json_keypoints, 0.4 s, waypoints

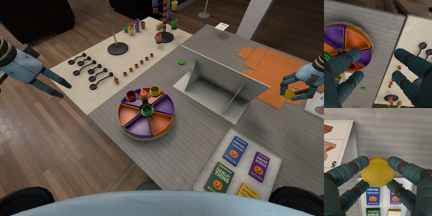R 480 -527 221, 1 0 -100, -64 -77 0, 24, tips 20 -19 129, 19 21 130, -19 20 130, -19 -20 130. L 412 328 337, 22 -14 -97, 51 86 -1, 42, tips 19 29 131, 19 -29 131, -19 -29 131, -19 29 131. Base. Head 0 57. Camera 123 -1 659, 54 0 -84, 0 -100 0
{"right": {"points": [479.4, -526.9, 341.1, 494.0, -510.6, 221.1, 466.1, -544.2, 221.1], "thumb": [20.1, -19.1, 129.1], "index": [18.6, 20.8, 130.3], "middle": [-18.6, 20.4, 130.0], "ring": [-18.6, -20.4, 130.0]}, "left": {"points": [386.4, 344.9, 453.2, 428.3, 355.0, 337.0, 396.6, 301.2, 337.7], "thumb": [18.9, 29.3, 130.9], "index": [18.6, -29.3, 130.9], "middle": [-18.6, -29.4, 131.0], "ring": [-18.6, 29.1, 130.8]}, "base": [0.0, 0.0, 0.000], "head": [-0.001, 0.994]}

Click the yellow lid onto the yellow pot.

{"right": {"points": [483.2, -503.9, 472.6, 491.6, -493.1, 352.5, 473.1, -515.5, 352.7], "thumb": [18.2, 6.0, 117.1], "index": [18.6, -20.8, 103.7], "middle": [-18.6, -20.7, 103.7], "ring": [-18.6, 20.5, 104.3]}, "left": {"points": [386.2, 345.5, 453.0, 428.3, 355.7, 336.8, 396.4, 301.4, 337.5], "thumb": [19.0, 29.1, 130.8], "index": [18.6, -29.4, 130.9], "ring": [-18.6, 29.0, 130.9]}, "base": [0.3, 0.2, 0.000], "head": [-0.003, 0.994]}
